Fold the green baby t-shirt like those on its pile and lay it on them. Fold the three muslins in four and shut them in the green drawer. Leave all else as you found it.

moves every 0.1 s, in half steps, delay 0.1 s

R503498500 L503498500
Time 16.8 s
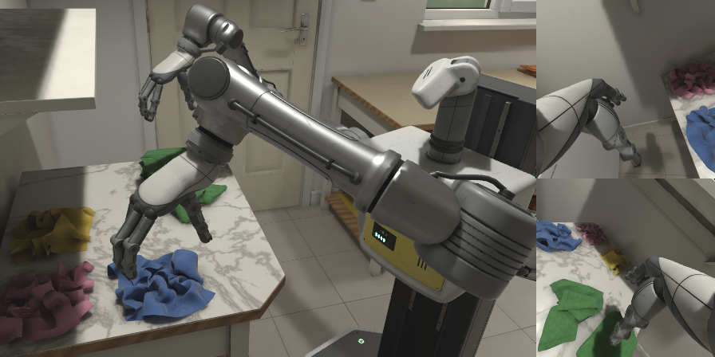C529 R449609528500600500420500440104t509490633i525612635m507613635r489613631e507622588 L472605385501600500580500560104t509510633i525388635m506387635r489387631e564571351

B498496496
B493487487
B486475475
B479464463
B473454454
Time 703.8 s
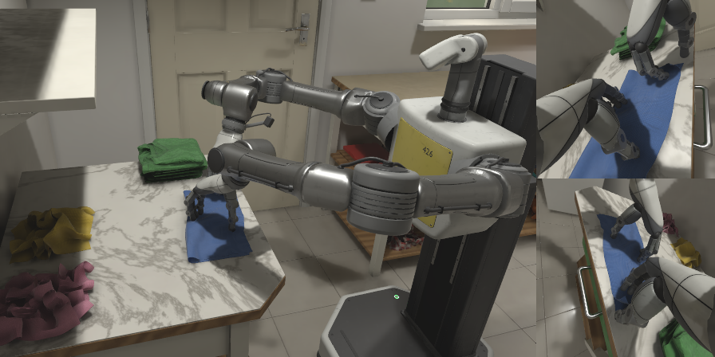C529 R487659525509598515451518415040t514523634i525578635m506579635r489580631e513619622 L480661487500600500587500451087t510500634i525398635m506397635r489403631e554594407

R512498517
R511498516
R509498514
R510500513
R510500513
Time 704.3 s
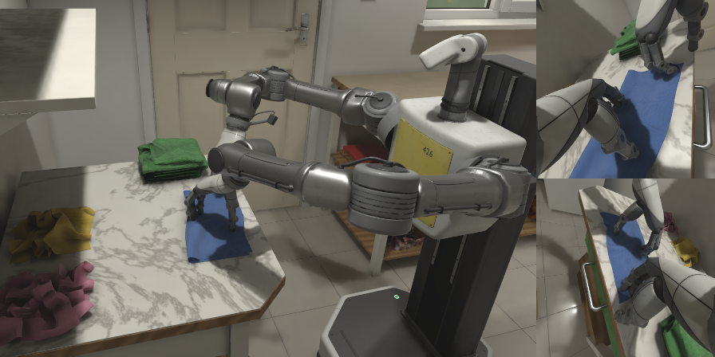C529 R489659529509598515451518415040t514523634i525578635m506579635r489580631e516619625 L480661487500600500587500451087t510500634i525398635m506397635r489403631e554594407

R509498512
R510498510
R510500510
R510500510
R507500510
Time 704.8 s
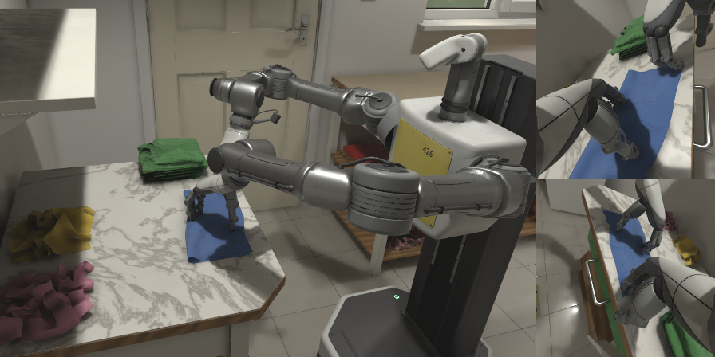C529 R491659532509598515451517415040t514523634i525578635m506579635r489580631e518618629 L480661487500600500587500451087t510500634i525398635m506397635r489403631e554594407

R507500510
R509498512
R509498512
R510498513
R509498512
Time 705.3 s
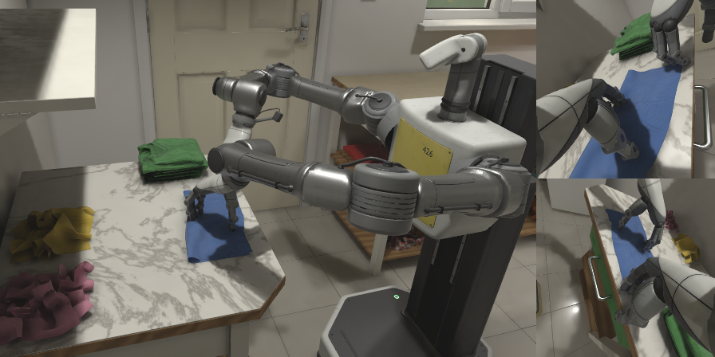C529 R493659535509598515451518415040t514523634i525578635m506579635r489580631e521617632 L480661487500600500587500451087t510500634i525398635m506397635r489403631e554594407

R509498512
R507496510499502502500
R507494508497504500500
R505482506496506502500
R505466506495510504500
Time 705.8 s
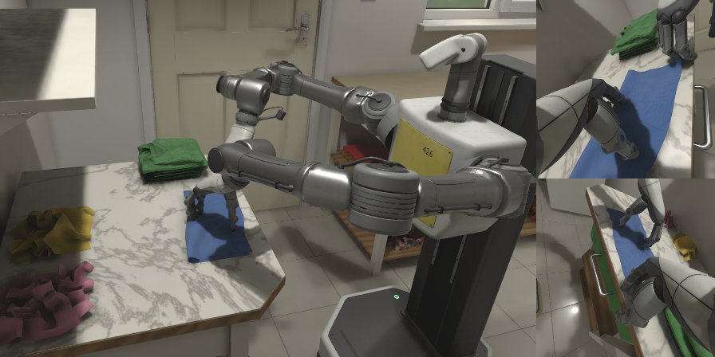C529 R494659539509599514449516415040t514523634i525578635m506579635r489580631e524616636 L480661487500600500587500451087t510500634i525398635m506397635r489403631e554594407

R504454505494512505500
R503448502494512505500
R503454502495510504500e510474507
R503466500496506502500
R503480500
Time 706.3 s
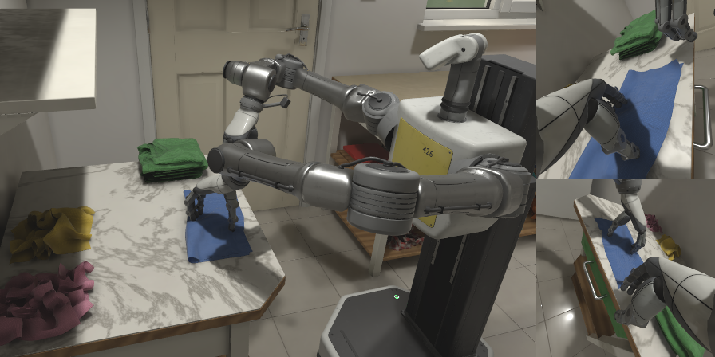C529 R495649540506599508442510419040t514523634i525578635m506579635r489580631e527611638 L480661487500600500587500451087t510500634i525398635m506397635r489403631e554594407

R501492498499502502500
R501496498 L502506497
hold
L504504498
L502504497
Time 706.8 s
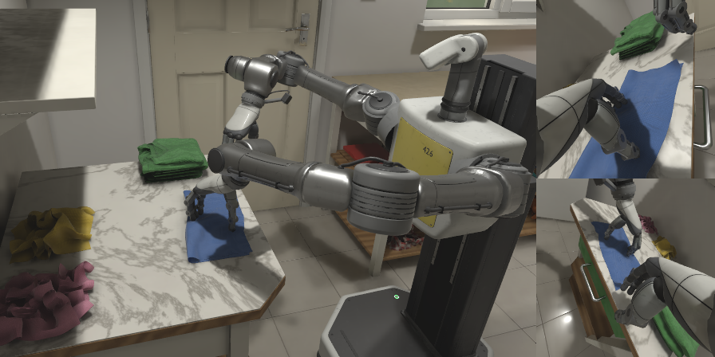C529 R495646540505600507440508420040t514523634i525578635m506579635r489580631e527609639 L480661487500600500587500451087t510500634i525398635m506397635r489403631e554594407

L499504494501498498500
L493504490501492498500
L485504486500486500500
L481506483498482499500m500501501
L477506480498480499500
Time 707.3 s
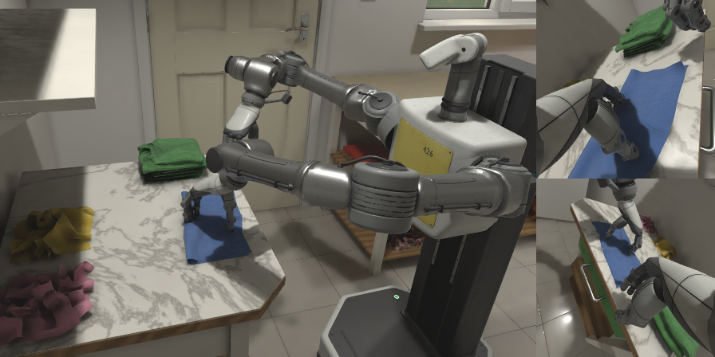C529 R495646540505600507440509420040t514523634i525578635m506579635r489580631e527609638 L478661485500600500590500456087t510501634i525398635m507398634r489403631e554593407

L477506477500478500500
L480506477500476500500
L483506479498476499500
L485506483500476497500
L487504485500476497500
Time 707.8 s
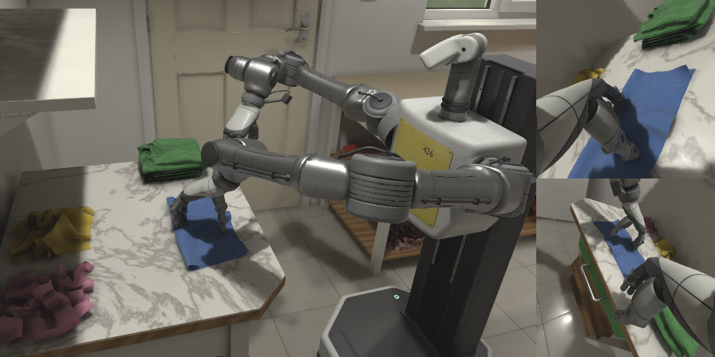C529 R495646540505600507440509420040t514523634i525578635m506579635r489580631e527609638 L472661481500600500597500474087t510501634i525398635m507399635r489403631e553591410

L488504483498476499500
L489506484498476499500r500501500
L491506486500476497500
L491504486500476497500
L493504487498476499500
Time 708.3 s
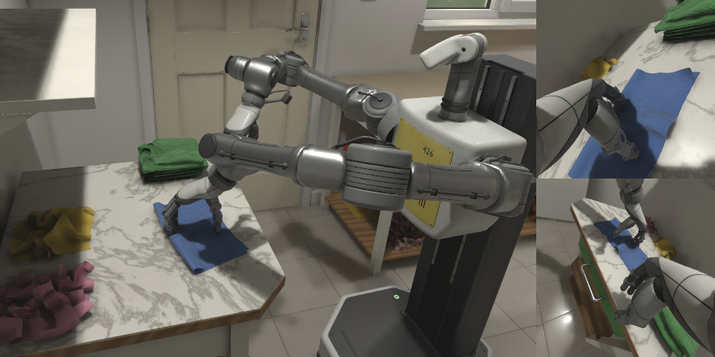C529 R495646540505600507440509420040t514523634i525578635m506579635r489580631e527609638 L469661478500600501600500495086t510501634i525398635m507399635r489403631e552588414

L496506489498476499500
L497506490500478497500
L499504492500484497500
L500504493500488497500
hold
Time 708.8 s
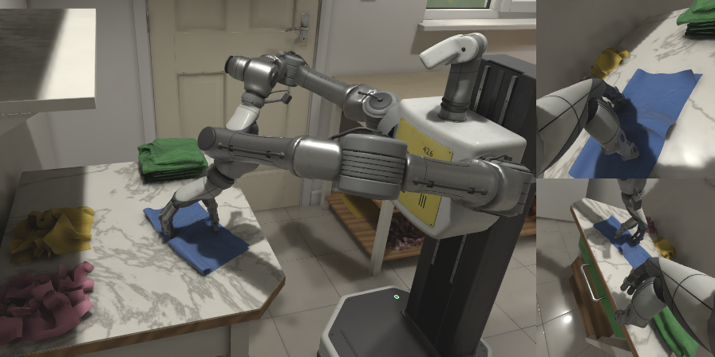C529 R495646540505600507440509420040t514523634i525578635m506579635r489580631e527609638 L467661476500600500599500512086t510500634i525398635m507399635r489404631e551586417

hold
hold
R502498494 L502502497r500499500
R502498491500502500500 L502498497t500501500m499499501r500496500
R501496483499506502500 L502490497500502500500i500499500m499498501r500493500
R501496476498510503500 L502480497t500499500i500501500m499500500r500496500
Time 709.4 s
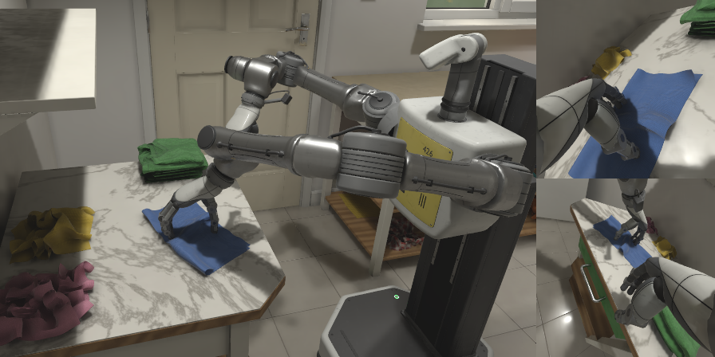C529 R495646539505600507440509421040t514523634i525578635m506579635r489580631e527609638 L467661476500600500599500513086t510500634i525398635m507399635r489402632e551585418

R501494466496510505500 L504472498500504500500t500497500i500502500m500502500r500502500
R502496461496512505500 L504470498501506498500t500492501i500505501m500504500r500506500
R502496458494512505500 L504472498501506498500t500499500i500502500m500502500r500502500
R501496456494512505500m500499501r500499500 L502476497500506500500t500497500i500504500m500504500r500502500
R501496456496514505500 L502480497500506500500m500504500r500502500
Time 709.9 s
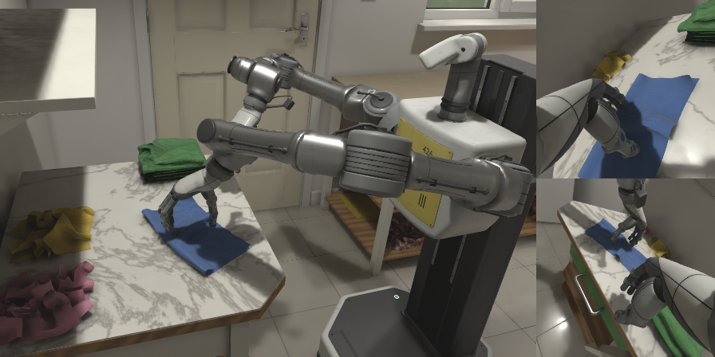C529 R494646530503600503432504427040t514523634i525578635m506579635r489580631e521610632 L467655475501600500600499509079t511496635i525401636m506401635r489402632e552583416

R501498453498516503500m500499500 L504484495500508500500i500504500m500505500r500504500
R502498448498518503500 L506488489500510503500t500497500i500504500m500504500r500504500
R503500444498518503500t500501500m500499500r500499500 L507490485500512503500i500504500m500505500r500504500
R502500441500520503500i500499500 L509492479502512501500t501497500i500504500m500504500r500504500
R502500438500520503500 L511492473502514501500t501496500i500504500m500505500r500505500
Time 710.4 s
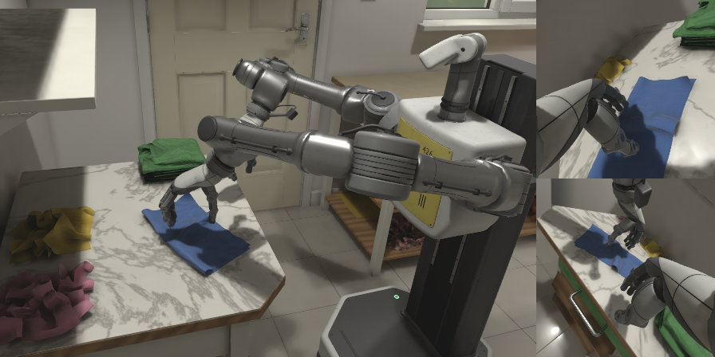C529 R493645516500600500421500439038t514523634i525578635m506578635r489579631e510610616 L468651473500600500600500500070t511493634i525407636m506408635r489407632e555583412

R501500436500522503500t500504499m500499499 L513494467500514503500i500504500m500504500r500505500
R503500434499522502500t500501500m500499500r500499500 L514492465499514502500t501496500i500505500m500505500r500505500
R503502434499520502500i500499500 L514494463500514500500t501496500i500505500m500504500r500504500
R503502434500520503500 L513494460502514501500t501495500i500505500m500505500r500504500
R503502434499520504500t500503499 L513494460502514501500i500505500m500504500r500504500
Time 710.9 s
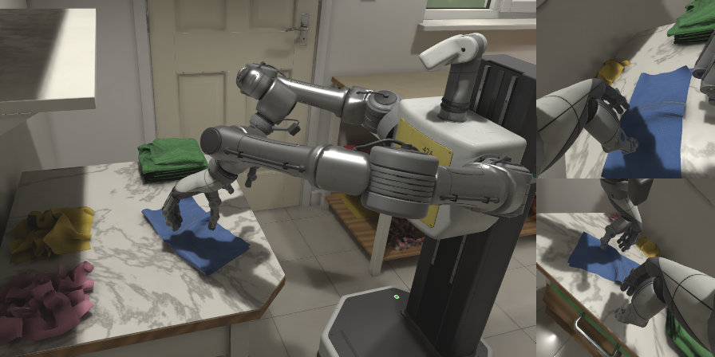C529 R493646500499600500411499455036t514525634i525577635m506577636r489577631e502609594 L471650465499600500599501488057t512488634i525414636m506415636r489414632e561586402

R503502437498520503500t500501500m500499500r500499500 L515496461502514501500t501495500i500505500m500505500r500505500
R504504442499520502500 L515496464499514502500t501496500i500505500m500504500r500505500
R504504445499522502500 L513496467499514502500t501495500i500506500m500505500r500505500
R503504450500520503500 L510498470502512501500t501495500
R501506453500518503500 L509500474502510501500t501495500m500503500r500502500
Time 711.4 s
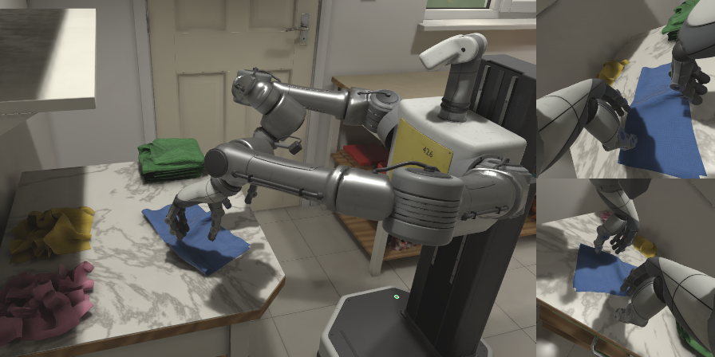C529 R493647484498600499404497473034t514526634i525576635m506576636r489576631e499607574 L473649455497600500597503475043t513481634i525422636m506422636r489422632e567590393

R500506457499514502500i500499501 L509500479500508500500t501495500
R501508463499512502500 L507502480500508500500t500498500i500502500r500501500
R501508466500510500500i500499500e504494452 L509506482500506500500t500493499i500505499m500503499
R501510466500510500500t500501500i500499500m500499500r500499500e506484456 L508510483500506500500t500498500i500501500m500501500r500501500
R501510466499512502500e506486459 L508510483
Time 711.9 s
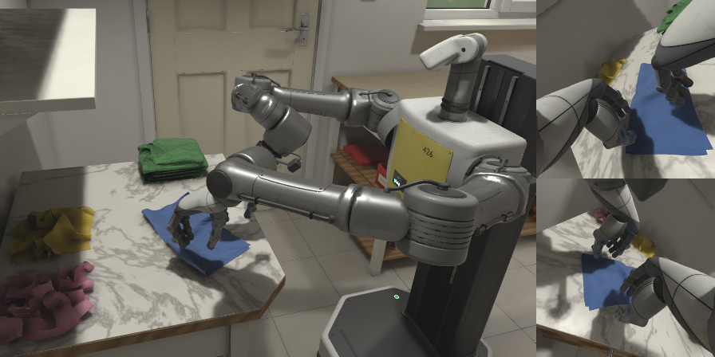C529 R493650474497600500401497483034t514526634i525575636m506576636r489576631e499607563 L475650450497600501595503469034t514475634i525426635m506425635r489423632e570593390

R502512468499512502500 L507512485500504500500
R501512476500510500500 L507510488500506500500
R500510480500508500500 L504510491r500501500
R501506486 L504508495500502500500t500499500e499522494
R500504493499502502500 L502504497500502500500e498532493
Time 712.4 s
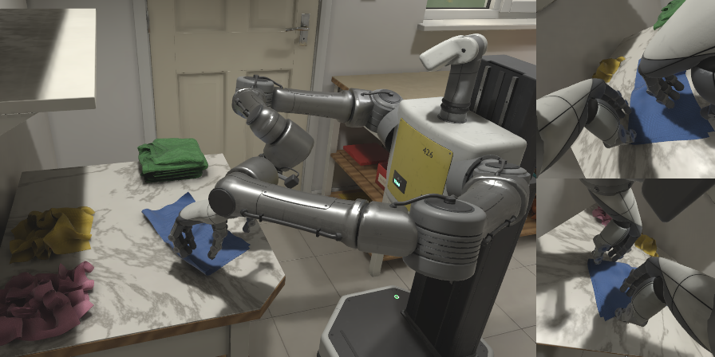C529 R493653466497600500400497493032t515526634i525575636m506575636r489575631e501605553 L476653446497600501593503465033t515474634i525425636m506425635r489424632e572596387

L503500500e495526496
Le494514501
R503498502
hold
L502498501
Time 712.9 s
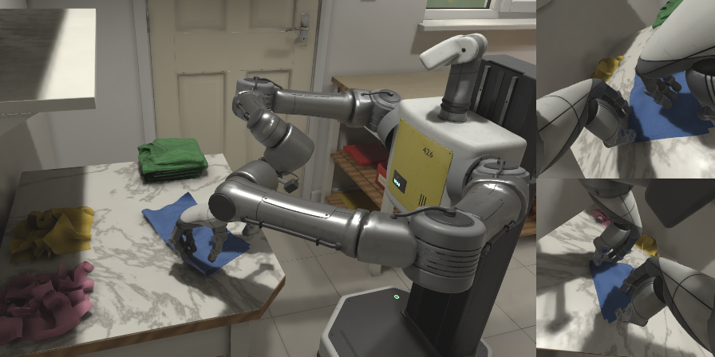C529 R493654465496600500400496494032t515526634i525575636m506575636r489575631e501606552 L477654445497600502593503464032t515473634i525425636m506425635r489425631e572600386

hold
R500498503 L500498503
hold
hold
R502498504
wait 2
R500504503 L502502504
R502510501 L504508505
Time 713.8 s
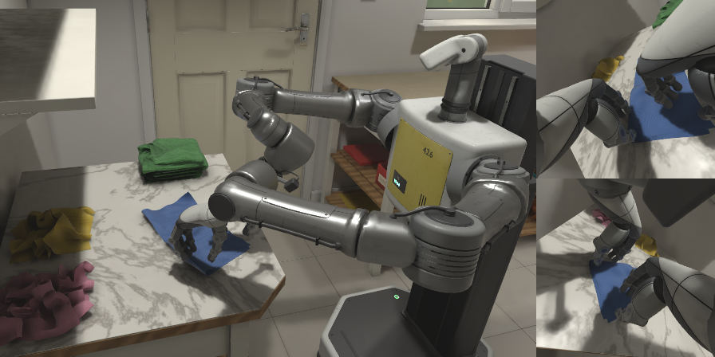C529 R493654465496600500400496494032t515526634i525575636m506575636r489575631e501606552 L476654445497600502593503464032t515473634i525425636m506425635r489425631e572600386

R502518501 L505514506
R502522501 L507518508499498502500
R500520503 L505516506
R500512503 L504512505
R502504501
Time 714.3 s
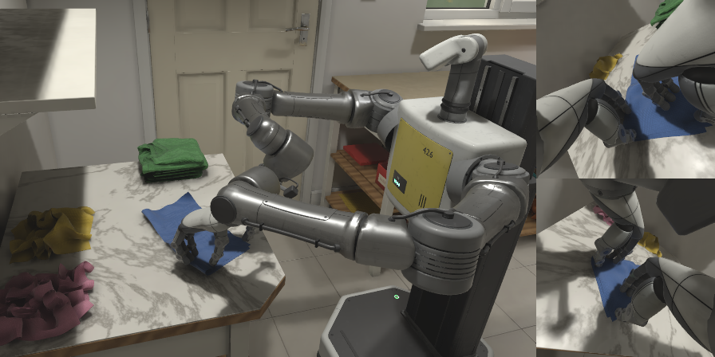C529 R493658465497600500400497494032t515526634i525575636m506575636r489575631e501608552 L477658446496600501593504464032t515473634i525425636m506425635r489425631e572601386

hold
hold
hold
R500500503 L503500502
L502502501
R500502503 L502504501
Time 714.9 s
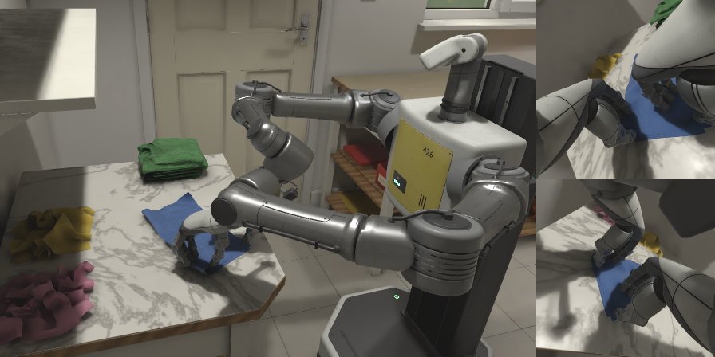C529 R493659465496600500400497494032t515526634i525575636m506575636r489575631e500609552 L478659446497600501593504464032t515473634i525425636m506425635r489425631e572601386

R502504501
R502504501 L502504504
R502504501 L500504503
L502504501
R502504504 L502504501
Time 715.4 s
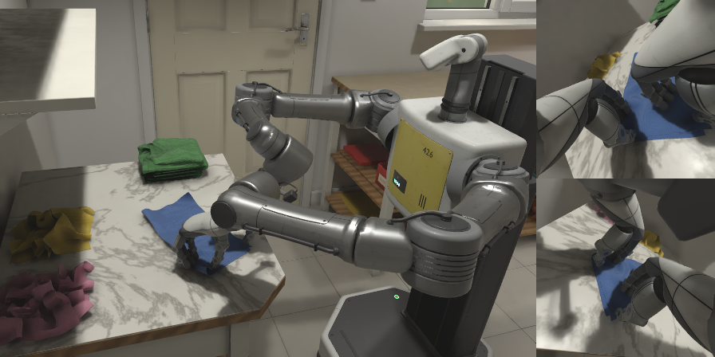C529 R493660465496600500400496494032t515526634i525575636m506575636r489575631e500609552 L477661446497600501593504464032t515473634i525425636m506425635r489425631e572602386

L502506501
Lt500501500
Rt500502500i500497500m500497500r500497500 Lt500498500i500503500m500503500r500503500
R499504502500498500500t500504499i500496499m500498499r500494500 Lt500495499i500503499m500502499r500506500
Rt501510498i500493498m500497499r500493500 Lt501490498i500506499m500503499
Rt501514497i499492498m500496499 Lt501485497i499508498m500503499r500504500
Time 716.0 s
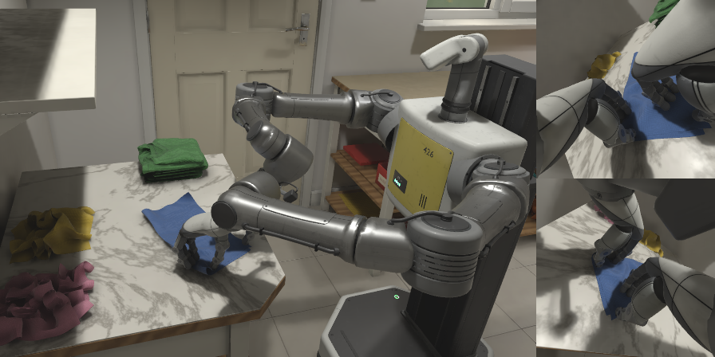C529 R493660465497600500400497493028t515528634i525573636m506573635r489573631e500609552 L478661446497600501593503464029t515472634i525427635m506427635r489428632e572602386

Rt501512497 Lt501489497
R502502501t500507498i500496499m500497499r500498500 L500504503t500492498m500503499r500502500
Rt499504499i500497499m500497499r500497500 Lt499496499i500503499m500503499r500503500
Rt499503500m500498500 Lt499497500m500503500
R502502501t499502500i500498500m500498500 Lt499498500i500502500
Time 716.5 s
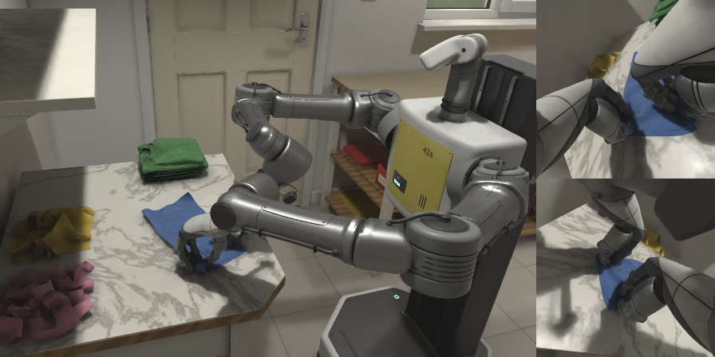C529 R493661465497600500400497493008t517542631i524564633m506568634r489567631e500610552 L477661446496600501593504464008t518457631i524435633m506431634r489433632e572603386

Rt499502499i500498500m500498500r500499500 L502504501t499498500i500502500m500502500r500502500
Rt499501500r500498500 Lt499499500
R502504501t499499501i500500501m500499501 Lt499501501r500502500
Rt498497502i500501501 Lt499503501i500500501m500501501r500502500
Rt498496502i500502501r500499500 L503506500t498505502i500499501m500500501
Rt499501500i500499500m500498500r500498500 Lt499501500i500501500m500502500
Rt499503499i500497500m500497500 Lt499495499i500503500m500503500r500501500
R500504503t499504499 L502506501t500495498i500504499
